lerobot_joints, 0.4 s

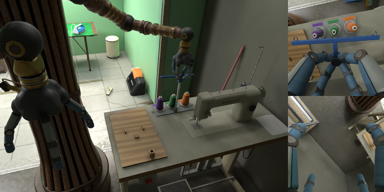R joints 24 85 -83 96 85 -97 -18, 678 -2 553, 0 0 -100, 0 100 0, 195, tips 0 -110 179, 109 0 179, 0 109 179, -109 0 179. L joints -52 -57 89 100 57 -94 -94, 231 793 306, 0 0 -100, -43 90 0, 21, tips 0 20 178, 18 -5 178, -5 -20 178, -21 4 179. Torso joints 659. Base. Camera 1165 38 1010, -71 37 -60, 45 89 3
{"right_j1.pos": 23.5, "right_j2.pos": 84.6, "right_j3.pos": -83.3, "right_j4.pos": 95.7, "right_j5.pos": 85.2, "right_j6.pos": -97.1, "right_j7.pos": -18.4, "right_grip.pos": 100, "right_thumb_x.pos": 0.0, "right_thumb_y.pos": -109.6, "right_thumb_z.pos": 178.9, "right_index_x.pos": 109.4, "right_index_y.pos": 0.0, "right_index_z.pos": 179.0, "right_middle_x.pos": 0.0, "right_middle_y.pos": 109.4, "right_middle_z.pos": 179.0, "right_ring_x.pos": -109.4, "right_ring_y.pos": 0.0, "right_ring_z.pos": 179.0, "left_j1.pos": -51.8, "left_j2.pos": -56.7, "left_j3.pos": 88.8, "left_j4.pos": 100.2, "left_j5.pos": 57.1, "left_j6.pos": -94.3, "left_j7.pos": -93.5, "left_grip.pos": 10, "left_thumb_x.pos": 0.0, "left_thumb_y.pos": 20.0, "left_thumb_z.pos": 177.9, "left_index_x.pos": 18.4, "left_index_y.pos": -4.9, "left_index_z.pos": 177.7, "left_middle_x.pos": -5.2, "left_middle_y.pos": -20.1, "left_middle_z.pos": 178.3, "left_ring_x.pos": -21.1, "left_ring_y.pos": 3.7, "left_ring_z.pos": 178.7, "t1.pos": 659.4, "forward.pos": 0.0, "left.pos": 0.0, "turn_left.pos": 0.0}

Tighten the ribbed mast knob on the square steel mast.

{"right_j1.pos": 23.5, "right_j2.pos": 84.6, "right_j3.pos": -83.4, "right_j4.pos": 95.8, "right_j5.pos": 85.2, "right_j6.pos": -97.1, "right_j7.pos": -18.4, "right_grip.pos": 100, "right_thumb_x.pos": 0.0, "right_thumb_y.pos": -109.6, "right_thumb_z.pos": 178.9, "right_index_x.pos": 109.4, "right_index_y.pos": 0.0, "right_index_z.pos": 179.0, "right_middle_x.pos": 0.0, "right_middle_y.pos": 109.4, "right_middle_z.pos": 179.0, "right_ring_x.pos": -109.4, "right_ring_y.pos": 0.0, "right_ring_z.pos": 179.0, "left_j1.pos": -51.8, "left_j2.pos": -55.5, "left_j3.pos": 90.0, "left_j4.pos": 100.1, "left_j5.pos": 56.1, "left_j6.pos": -95.5, "left_j7.pos": -100.5, "left_grip.pos": 3, "left_thumb_x.pos": 0.0, "left_thumb_y.pos": 7.2, "left_thumb_z.pos": 170.8, "left_index_x.pos": 1.0, "left_index_y.pos": 6.7, "left_index_z.pos": 167.3, "left_middle_x.pos": 6.4, "left_middle_y.pos": -0.1, "left_middle_z.pos": 166.3, "left_ring_x.pos": 0.5, "left_ring_y.pos": -6.3, "left_ring_z.pos": 166.1, "t1.pos": 659.5, "forward.pos": 0.0, "left.pos": 0.0, "turn_left.pos": 0.0}
